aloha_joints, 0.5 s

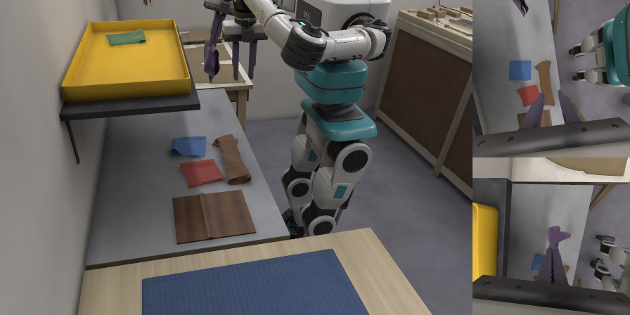R joints 93 54 -68 123 -90 104 -21, 423 -219 323, 28 0 -96, -96 2 -28, 2. L joints 98 33 -75 111 104 -101 -10, 380 93 314, -1 -7 -100, -100 2 0, 36. Torso joints 405. Base. Camera 657 1172 756, -19 -80 -56, -97 22 1
[1.704, 0.573, -1.314, 1.945, 1.818, -1.766, -0.171, 0.28, 1.630, 0.940, -1.191, 2.152, -1.579, 1.810, -0.367, 0.02, 0.405, 0.000, 0.000, 0.000]

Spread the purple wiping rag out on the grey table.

[1.705, 0.573, -1.313, 1.944, 1.819, -1.767, -0.172, 0.28, 1.909, 0.889, -1.280, 2.113, -1.471, 1.808, -0.323, 0.00, 0.404, 0.000, 0.000, 0.000]
